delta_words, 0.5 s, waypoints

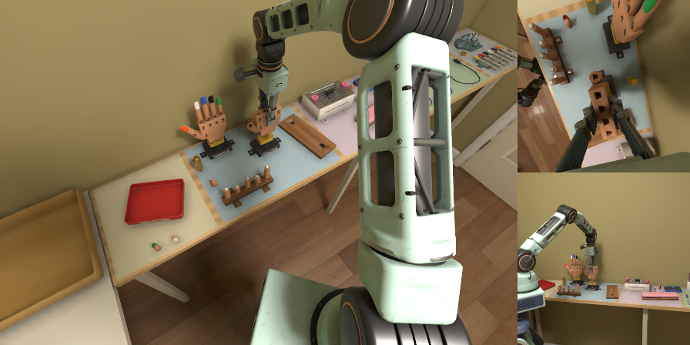R 26 572 588, -1 100 0, -51 -1 86, 25. Base. Camera 728, 0 84 55, 100 0 0

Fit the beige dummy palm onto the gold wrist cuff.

R left 2 down 20 away 5 tipaway 0 close 24
